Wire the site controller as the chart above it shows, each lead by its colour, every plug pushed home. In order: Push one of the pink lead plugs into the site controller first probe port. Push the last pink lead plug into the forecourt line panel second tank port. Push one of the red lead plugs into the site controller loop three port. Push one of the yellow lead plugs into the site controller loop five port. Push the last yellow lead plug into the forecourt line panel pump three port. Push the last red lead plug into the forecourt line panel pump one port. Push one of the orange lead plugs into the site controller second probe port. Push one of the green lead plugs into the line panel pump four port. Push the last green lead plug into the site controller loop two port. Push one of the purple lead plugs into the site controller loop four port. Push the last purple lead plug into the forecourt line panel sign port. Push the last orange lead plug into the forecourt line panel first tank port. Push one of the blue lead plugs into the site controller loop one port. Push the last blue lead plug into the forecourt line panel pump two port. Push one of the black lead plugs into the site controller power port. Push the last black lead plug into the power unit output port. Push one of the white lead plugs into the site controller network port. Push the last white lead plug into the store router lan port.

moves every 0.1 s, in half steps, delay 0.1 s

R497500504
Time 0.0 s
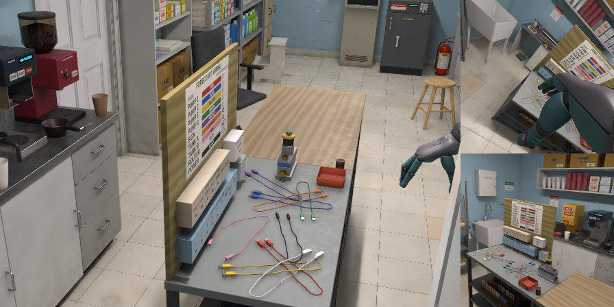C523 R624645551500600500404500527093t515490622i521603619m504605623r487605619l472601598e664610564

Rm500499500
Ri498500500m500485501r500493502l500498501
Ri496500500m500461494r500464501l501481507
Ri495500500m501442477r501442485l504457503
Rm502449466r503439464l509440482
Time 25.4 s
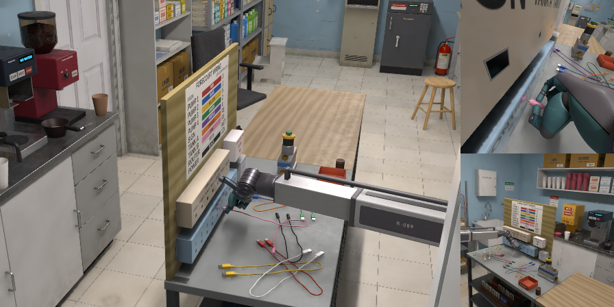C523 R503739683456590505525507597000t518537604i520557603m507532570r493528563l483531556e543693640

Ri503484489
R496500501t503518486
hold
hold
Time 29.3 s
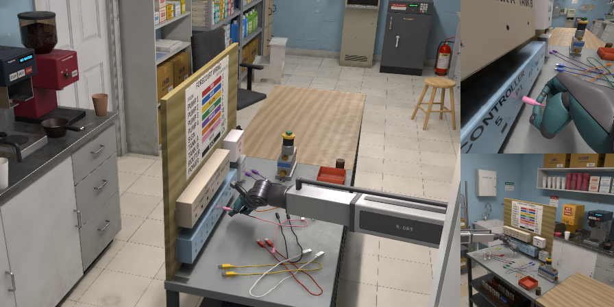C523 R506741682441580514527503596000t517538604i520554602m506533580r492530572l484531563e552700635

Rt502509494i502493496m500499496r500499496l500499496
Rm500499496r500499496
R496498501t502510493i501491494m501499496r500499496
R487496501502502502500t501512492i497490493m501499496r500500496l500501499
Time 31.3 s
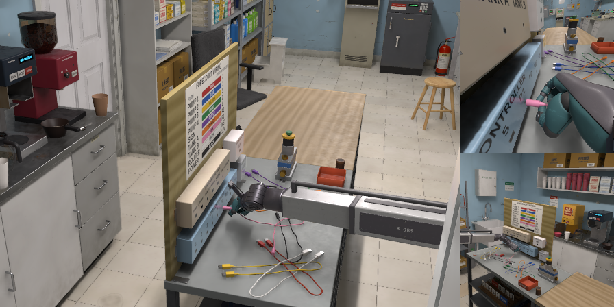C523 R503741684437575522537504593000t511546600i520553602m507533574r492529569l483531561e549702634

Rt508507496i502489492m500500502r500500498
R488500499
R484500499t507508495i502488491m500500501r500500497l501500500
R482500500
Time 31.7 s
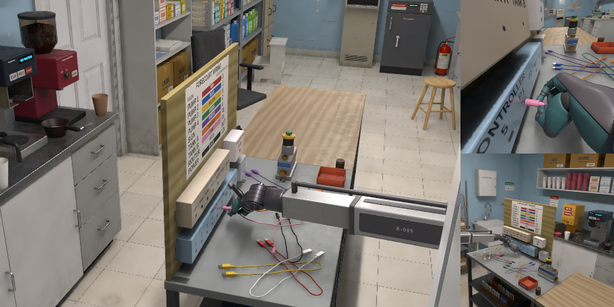C523 R504741684438575522537503593000t511546600i520552602m507533573r492529568l483531561e548702634

R482500500t508509495i503487491m499500500
R482498500
Rt508510494i503487490m500500501r499500497l500500499
hold
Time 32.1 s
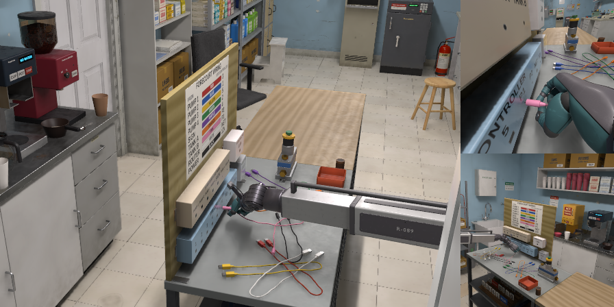C523 R503741684438575522537503593000t511547600i520551602m507532571r492529567l483531560e548703635

Rt509512493i504486489m500500501r500500497
R486496497
R490496498500498498500t508510494i503488490m500500503r500500499l500500501
R496496497500492498500t505501499i501497496r499500503l500501505
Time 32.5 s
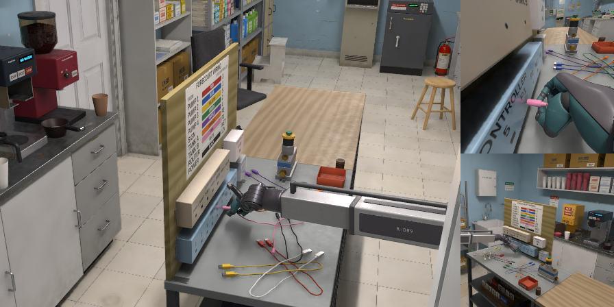C523 R503742684438575522537503593000t511547600i520551602m507532570r492529566l483530558e548703635

R499496496500492498500t504491502i499509501m500501511r499502510l500500507
Rt503486504i498513503m500504516l500501507
Rt504488502m499504516r500501507
Rt505490502m499505513r500501503l500501502
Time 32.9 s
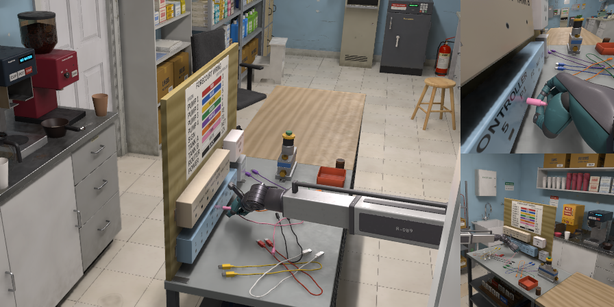C523 R503741683437575519533503594000t514536603i519560604m507534579r491531575l482531565e550702635

R496498501498498498500t504495501m499503509r500501502l500501505
R500496500499494496500t502498501m500503507
R504496499497492493500t500501500m500503506r500500501
R506496499496492491500
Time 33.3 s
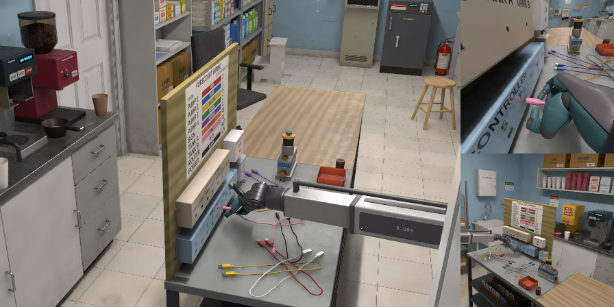C523 R504740683438577517530503595005t518531604i518564605m506536588r491532578l482532570e551701635

R506498501498494491500
R502500500499496496500m500501502
R500500500
hold
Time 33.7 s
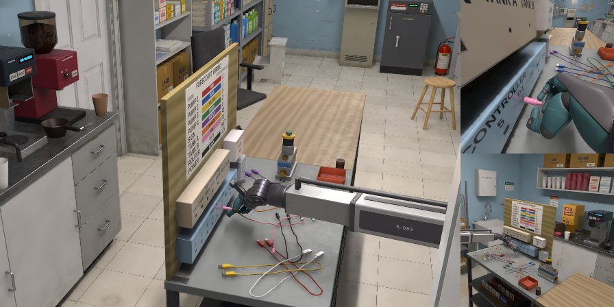C523 R505740682441580514527503596005t517531604i518564605m506539591r491532578l482532570e552699636

Rm499500500
Rt500503500i500496499m500498496
R500502502t500505500i500495499
R500504502i501495499
Ri501495499
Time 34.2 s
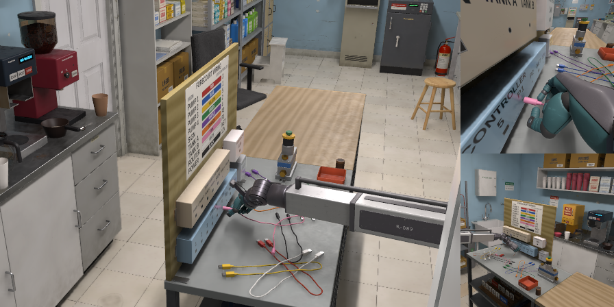C523 R505740683441580514527503596000t517535604i519560604m506537588r491531578l482532570e552700636

Rt500502500i500498500m500500499
Rt500499499i500498499
Rt501505496i501493496m500499496r500499496l501500498
Rt502510493i503489492m500498496l501499496
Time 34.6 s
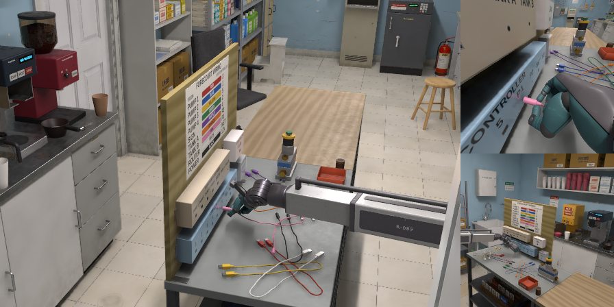C523 R505740683441580514527503596000t517536604i519558604m506536587r491531578l482532570e552700636

Rt502512493i503488492m500498496r500499496l502499496
Rt502512493m500498496r500499496l502499496
Rt502515492i503487492m500498496r500499496l502500496
R498498502t502517490i503486490m500499496r500499496l501499496
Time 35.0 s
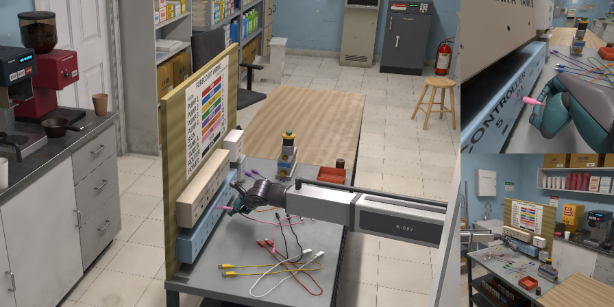C523 R505740683441580514527503596000t517539602i520554601m506534581r492530574l484531565e552700636

Rt503518489i503486490m500499496r500499496l501499496
Rt504517488i503487490m500499496r500499496l500500497
Rm500499496r500499496l500500498
Ri503486489m500499496r500499496l500500498
